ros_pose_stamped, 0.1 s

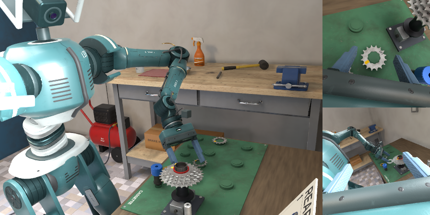R 266 -289 389, 32 93 -19, 94 -34 -6, 110. L 451 105 57, 58 -40 -71, -57 -82 -1, 79. Base. Camera 792 -633 536, -47 82 -33, 88 48 -7
right_pose: {position: {x: 0.2662, y: -0.2889, z: 0.3894}, orientation: {x: -0.642, y: -0.430, z: -0.507, w: 0.383}}
right_gripper: {position: 0.1100}
left_pose: {position: {x: 0.4510, y: 0.1049, z: 0.0573}, orientation: {x: 0.882, y: -0.279, z: 0.364, w: 0.111}}
left_gripper: {position: 0.0794}
base: {forward: 0.0000, left: 0.0000, turn_left: 0.000}

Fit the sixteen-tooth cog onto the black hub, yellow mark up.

right_pose: {position: {x: 0.2661, y: -0.2888, z: 0.3893}, orientation: {x: -0.642, y: -0.430, z: -0.507, w: 0.383}}
left_pose: {position: {x: 0.4508, y: 0.1061, z: 0.0495}, orientation: {x: 0.881, y: -0.279, z: 0.365, w: 0.111}}
base: {forward: -0.0002, left: 0.0001, turn_left: 0.000}
